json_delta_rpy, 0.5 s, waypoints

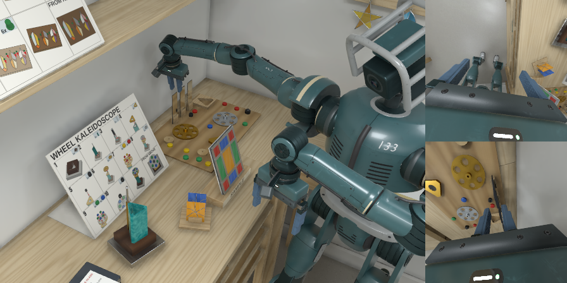R 32 -840 173, -23 -8 -97, 31 -95 0, 24. L 415 -31 341, 0 0 -100, 0 -100 0, 110. Base. Camera 1119 415 1145, -58 -55 -60, -72 69 6

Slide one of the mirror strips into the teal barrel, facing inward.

{"right": {"position": {"x": 1.6, "y": -2.0, "z": -20.5}}, "base": {"forward": 0.0, "left": 0.3, "turn_left": 0.0}}
